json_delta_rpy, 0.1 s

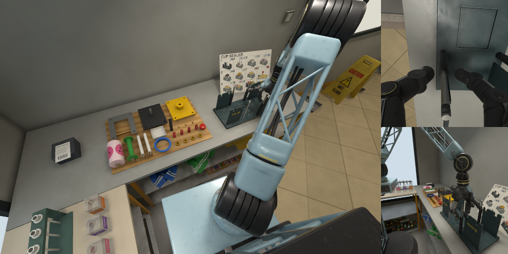R 573 -527 146, 4 -1 -100, 100 8 4, 33, tips 0 -29 176, 30 122 160, 0 27 178, -30 124 157. Base. Head -19 53. Camera 10 179 888, 57 -20 -80, -33 -94 0

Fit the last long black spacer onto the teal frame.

{"arm": {"position": {"x": -0.1, "y": 0.1, "z": 0.7}}}
